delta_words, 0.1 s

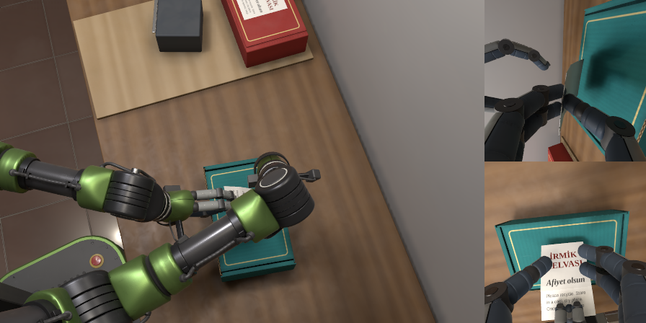R 56 1032 313, 0 100 -2, 17 -2 -99, 30, tips 0 -24 145, 12 23 146, -12 23 147. L -28 1043 301, 88 44 16, -43 90 -7, 0, tips 0 5 144, 12 -8 146, -12 -8 146. Base. Camera 1208, 0 94 35, 100 0 0

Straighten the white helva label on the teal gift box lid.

R right 0 open 1t500500500i500501500m500499500 L right 5 down 3t500492496i500510496m500508496 B500500500
